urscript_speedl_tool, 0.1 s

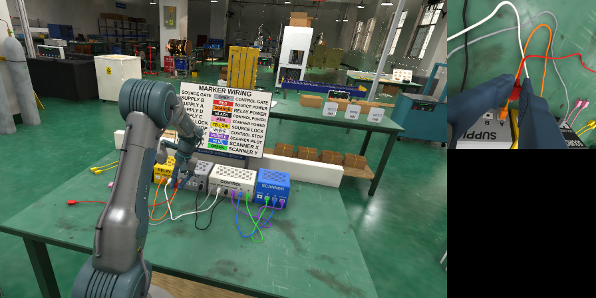R -161 588 887, -25 97 1, -96 -25 7, 13. Base. Camera 1481, 3 41 91, 100 -8 0

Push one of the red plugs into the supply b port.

speedl(in_tool([-0.116, -0.058, 0.112, 0.01, -0.04, 0.20]), a=5)
rq_move(255)
set_base([0.000, 0.000, 0.00])
